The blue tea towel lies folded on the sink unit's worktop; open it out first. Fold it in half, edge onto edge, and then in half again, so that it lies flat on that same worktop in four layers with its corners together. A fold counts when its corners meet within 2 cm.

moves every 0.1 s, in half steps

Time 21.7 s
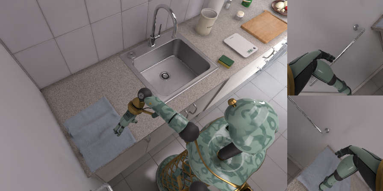C559 R490692322500600500420500440081t513490603i518589604m503590605e548651304 L527694245500600500580500560081t513510603i518411604m503411605e595655229

R503500500 L503500500t500499500i500501500m500501500
R498508501 L502504506501506507500t500495501i500505501m500505500
R490522503 L499510518499514518500t500496501i500506501
R485530504 L500514526500520526500t500493501i500506501m500505500
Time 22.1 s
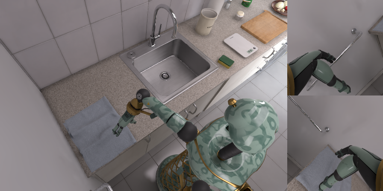C559 R488696322500600500420500440081t513490603i518589604m503590605e547652304 L526696247491600500584507554078t513506604i518416605m504415605e596655228

R485534504 L498516527502522526500i500504500m500505500
R484534502 L498516527502522526500t500493501i500503501m500502500
R484532502500500503500 L498516527502520526500t500481501i500512501m500506500
R485532504 L498514527501522527500t500494500i500504500m500502500
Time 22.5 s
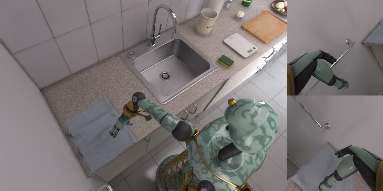C559 R484703323500600499420500440081t513490603i518589604m503590605e542653305 L524699254472596504588524540059t513494606i518425607m504420605e600655225

R484532505 L498514527501522527500t500486500i500510500m500506500
R484534505 L497516525502522526500t500510499i500493499m500499500
R484534505 L497518525502522526500
R484532502 L497518525501520527500
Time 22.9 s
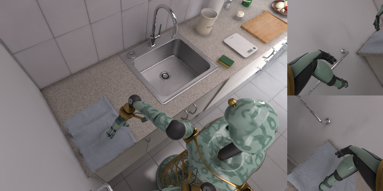C559 R480711324500600500420499440081t513490603i518589604m503590605e537654306 L523702260454588511587542526065t513498605i518421606m504420605e600657222

R484532502 L497516525501520527500
R485532504500500503500 L497516525501522527500
R485532504 L497516525501522527500
R485532504 L495516526502522526500
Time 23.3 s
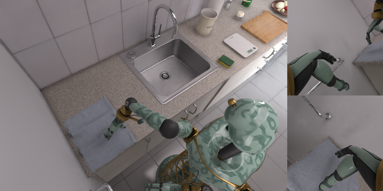C559 R476718325499600499420499440081t513490603i518589604m503590605e532656308 L521706266440577520580559513069t513501605i518420605m504420605e594663217

R484532502 L495516526501522527500
R485532504 L497516525501522527500
R485534504 L495516526501522527500
R487532503 L495516526501522527500
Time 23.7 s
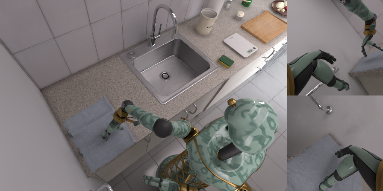C559 R472726326499600499420499440081t513490603i518589604m503590605e526659310 L519709272430564532568573501069t513501605i518419605m504420605e586674212

R488528501 L497516528502522529500
R493526501 L497516525502522529500
R496524501 L497516525501522527500
R498518501 L495516526501522527500
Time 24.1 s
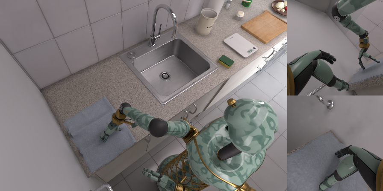C559 R469731326499600499420499440081t513490603i518589604m503590605e523662311 L517712277425551543553584493069t513501605i518419605m504420605e581688210

R500514500 L495516526501522527500
R500514500 L494516525501522527500
R503512500 L494516525501522527500
R503512500 L495518526501522527500
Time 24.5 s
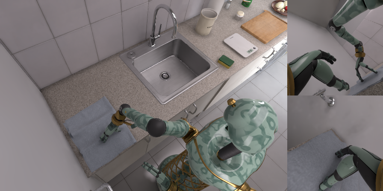C559 R469734326499600499420498440081t513490603i518589604m503590605e521663312 L515716284425533557531594486069t513501605i518419605m504420605e577700211

R504512499 L495516526501522527500
R504508499 L498512520500516520500e487536515
hold
hold
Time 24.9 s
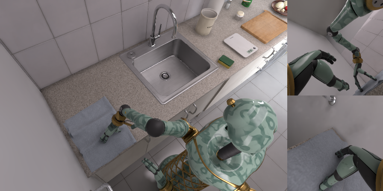C559 R469736326499600499420499440081t513490603i518589604m503590605e520664312 L514718288427524564519597484069t513501605i518419605m504420605e574707213

hold
hold
L503500500
hold
R504498499 L506500501
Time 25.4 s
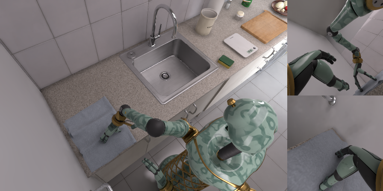C559 R469736326499600499420499440081t513490603i518589604m503590605e520664312 L514718288427524564519597484069t513501605i518419605m504420605e574707213

hold
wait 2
R503500500
R503502500
R503504500
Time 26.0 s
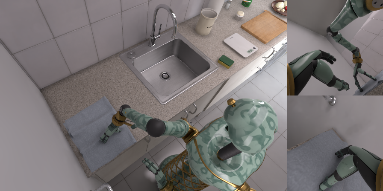C559 R469736326499600499420499440081t513490603i518589604m503590605e520664312 L514718288427524564519597484069t513501605i518419605m504420605e574707213

R504504499
R504504499
R504504499
hold
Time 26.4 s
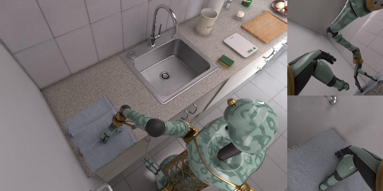C559 R469737326498600499420498440081t513490603i518589604m503590605e520664312 L514718288427524564519597484069t513501605i518419605m504420605e574707213

hold
R503504500
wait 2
R507504502
R521504507500498500500t501500500
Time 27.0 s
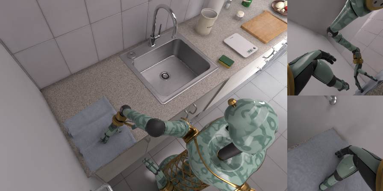C559 R470737326498600499420498440081t512489603i518589604m503591605e520664312 L514718288427524564519597484069t513501605i518419605m504420605e574707213

R534502514500496500500m501498501
R541504516
R544504517499496498500
R542504515499496498500
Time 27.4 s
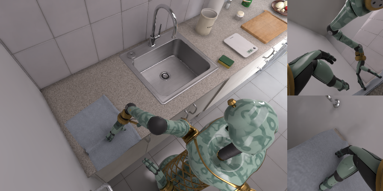C559 R477737329498600499422498438081t512490603i518589604m504591605e522662314 L514718288427524564519597484069t513501605i518419605m504420605e574707213

R542504515500496500500m500497501
R542504515500496500500
R542504515500496500500m500496500
R542504515499496498500t502499500
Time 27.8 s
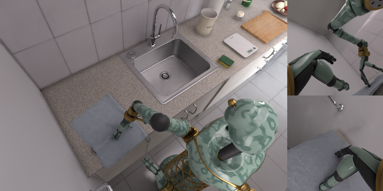C559 R485737332498600499424498435081t512490603i518589604m504590605e524659316 L514718288427524564519597484069t513501605i518419605m504420605e574707213

R544504517499496498500
R542504518502496499500
R541504516502496499500
R542504515499496498500m499498501
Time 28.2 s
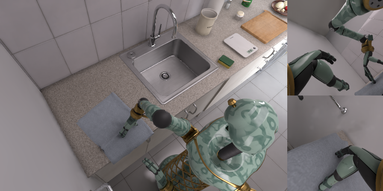C559 R492737335498600499426498433081t513489603i518589604m504589605e526657319 L514718288427524564519597484069t513501605i518419605m504420605e574707213

R542504515499496498500m499498501
R542504515500496500500
R544504517500496500500
R544504517500496500500t501501500
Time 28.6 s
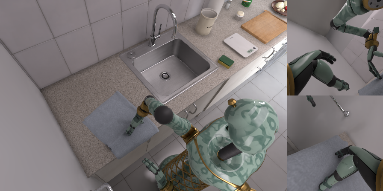C559 R501737339498600499428498431081t513489603i518589604m503589605e527656323 L514718288427524564519597484069t513501605i518419605m504420605e574707213

R539504515500496497500
R525504509m501498501
hold
R504504499500500500500
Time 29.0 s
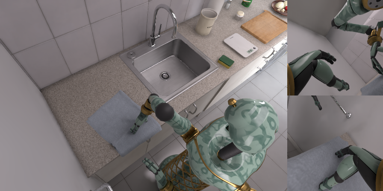C559 R506737341499600499429498430081t513490603i518589604m503591605e528655325 L514718288427524564519597484069t513501605i518419605m504420605e574707213

R504504499
hold
Rt500500499
hold
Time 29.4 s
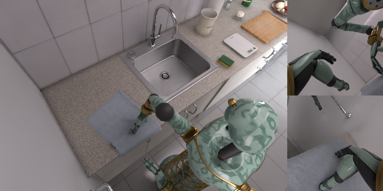C559 R506737341498600499429498430081t513490603i518589604m503590605e528655325 L514718288427524564519597484069t513501605i518419605m504420605e574707213

Rt501501500m501496500
Rt501502500
Rt501503501m502496500
Rt501504501
R503498500500500500500t500507503i500499501m501495501
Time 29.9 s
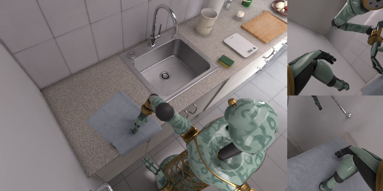C559 R506737341498600499429498430081t513491602i518589604m504589605e528655325 L514718288427524564519597484069t513501605i518419605m504420605e574707213

R499476511500502500500t500518503i500490501m500489500
R494446525500506500500t499517502i500488501m499487500
R493430536498518501500t499512500i500489500m499488500
R492428545498530504500t500506499i500490499m499488500
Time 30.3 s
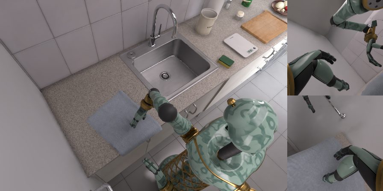C559 R504727346498600498425497434056t513508605i518577606m504576605e532653323 L514718288427524564519597484069t513501605i518419605m504420605e574707213

R488432553496534505500t500507499i500489500m500488500e503498498
R483438556496536505500t500504500i500489500m500495500e488506501
R481446558496536505500t500504500i500495500m500495500e489506509
R481450558496536508500t500501500i500499500m500499500
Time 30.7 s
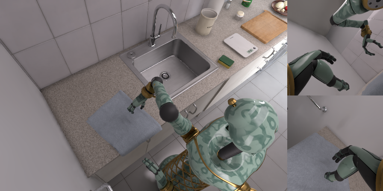C559 R501715356494600497412494453041t513513605i518566605m504566605e532653323 L514718288427524564519597484069t513501605i518419605m504420605e574707213

R486452557499536511500t501517497i500490499m500493499
R489452554500534513500t500501500i500499500m500499500
R488456553500534513500t500499500i500499500
R487458551501534514500
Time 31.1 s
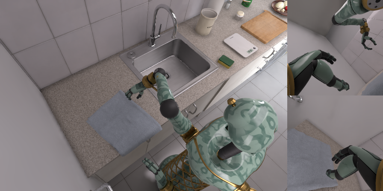C559 R496703370485599498403485481032t513518604i518562605m504563605e533652327 L514718288427524564519597484069t513501605i518419605m504420605e574707213

R487460548501534514500
R487460548500534513500i500501500
R488460550500534513500
R488460550501534514500
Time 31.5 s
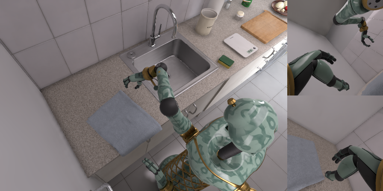C559 R493694381475597503403475507036t513515604i518563605m504564605e533652329 L514718288427524564519597484069t513501605i518419605m504420605e574707213

R488462550501534514500
R488462547501534514500
R492472532500524510500
R500488513
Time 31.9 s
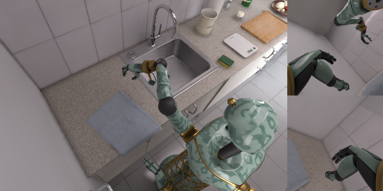C559 R489687391468594509410467528036t513515604i518564605m504564605e531653330 L514718288427524564519597484069t513501605i518419605m504420605e574707213

R504498502501502502500
hold
hold
R502504499 L504504499
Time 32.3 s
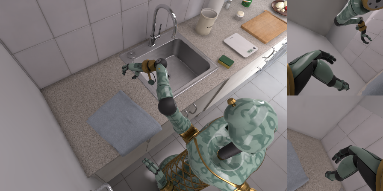C559 R489686391468594510410466529036t513515604i518564605m504564605e531653330 L514718288427524564519597484069t513501605i518419605m504420605e575707213

R503514500e496518501 L504516499e498516501
R504530499e498534501 L503530500e498532501
R504542499e497544500 L503540500e497542502
R502550499e496544501 L503548500e498546504
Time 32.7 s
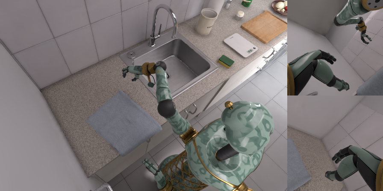C559 R489693391468594510410466529036t513515604i518564605m504564605e531659330 L514724288427524564519597484069t513501605i518419605m504420605e574713213

R503548500e496542501 L503550500e498546504
R504542499e496542501 L503542500e497542502
R504538499e497542500 L504538499e498540501
R504538499e497542500 L504538499e498540501
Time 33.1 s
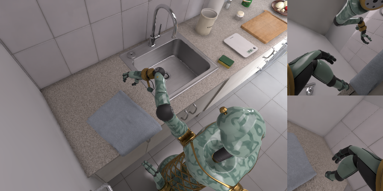C559 R489703391468594510410466529036t513515604i518564605m504564605e531668330 L514734288427524564519597484069t513501605i518419605m504420605e574723213

R503536500e497542500 L503538500e498538501
R503538500e497542500 L502540499e497540502
R503540500e497542500 L502540499e498540501
R502540499e497542500 L503538500e498540501
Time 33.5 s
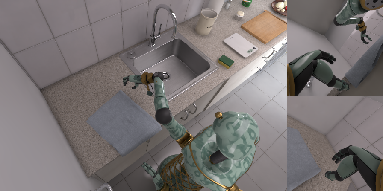C559 R489711391468594510410466529036t513515604i518564605m504564605e531677330 L514742288427524564519597484069t513501605i518419605m504420605e574731213

R503538498e497542500 L503538500e498540501
R504532499e497542500 L504532499e500536500
R503520500e498534501 L504520499e500526500
hold
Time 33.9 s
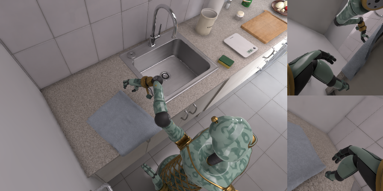C559 R489719391468594510410466529036t513515604i518564605m504564605e531685330 L514750288427524564519597484069t513501605i518419605m504420605e575739213

hold
hold
hold
L479496512
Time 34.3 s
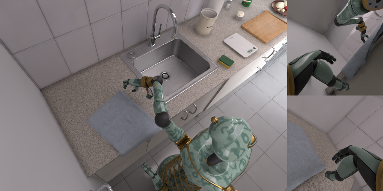C559 R489719391468594510410466529036t513515604i518564605m504564605e531685330 L514750288427524564519597484069t513501605i518419605m504420605e575739213

L456490522500498500500
L447488526
L450488527498496501500
L450488527
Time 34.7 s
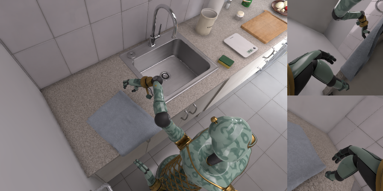C559 R489719391468594510410466529036t513515604i518564605m504564605e531685330 L503748293426525563519597484069t513501605i518419605m504420605e568738220

L453488524501496502500
L473492514
hold
hold
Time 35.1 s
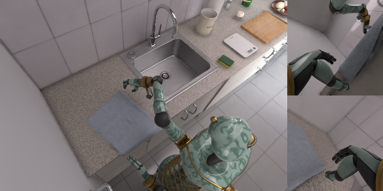C559 R489719391468594510410466529036t513515604i518564605m504564605e531685330 L496746296425524562519597485069t513501605i518419605m504420605e565738226

hold
hold
hold
L505500519505504506500
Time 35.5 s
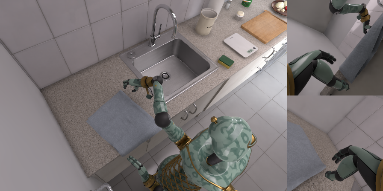C559 R489719391468594510410466529036t513515604i518564605m504564605e531685330 L496746297425523562518597485069t513501605i518419605m504420605e565738226

L508500537509506511500
L509500544511508514500
L509500541513508513500
L505500532507506509500
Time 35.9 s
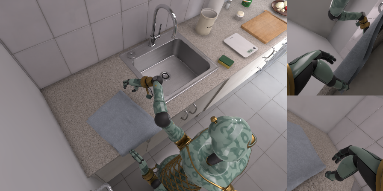C559 R489719391468594510410466529036t513515604i518564605m504564605e531685330 L497746306427511567508599493069t513501605i518419605m504420605e562744234

L498498524504502505500
L494498515
L491498512
L491500512
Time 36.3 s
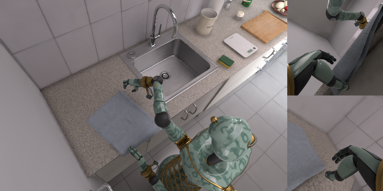C559 R489719391468594510410466529036t513515604i518564605m504564605e531685330 L495745309427509568507600494069t513501605i518419605m504420605e561745239

L493498511
L495496509
L498494507
L500492503
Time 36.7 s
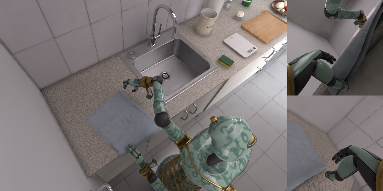C559 R489719391468594510410466529036t513515604i518564605m504564605e531685330 L493745312427509568507600494069t513501605i518419605m504420605e560745242

L503488500
L506484498
L508484494
L506490495
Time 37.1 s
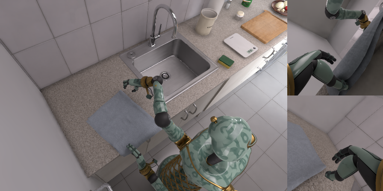C559 R489719391468594510410466529036t513515604i518564605m504564605e531685329 L494742311427509568507600494069t513501605i518419605m504420605e560743241

hold
hold
hold
hold
L508492497
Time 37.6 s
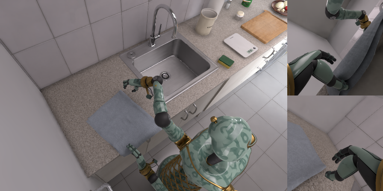C559 R489719391468594510410466529036t513515604i518564605m504564605e531685330 L494742311427509568507600494069t513501605i518419605m504420605e560743241

L509484495e503498490
L508480494
L508482494
L509482495
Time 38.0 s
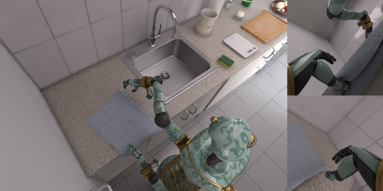C559 R489719391468594510410466529036t513515604i518564605m504564605e531686329 L495738310427509568507600494069t513501605i518419605m504420605e561741238

L509482495
hold
L504496499
hold
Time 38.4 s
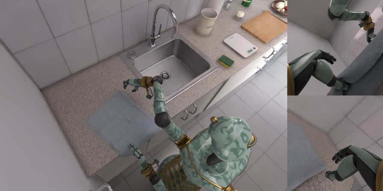C559 R489719391468594510410466529036t513515604i518564605m504564605e531686330 L495736309427509568507600494069t513501605i518419605m504420605e561740237

hold
hold
L504502499t500499500i500501500m500502500
Lt500496500i500504500m500505500
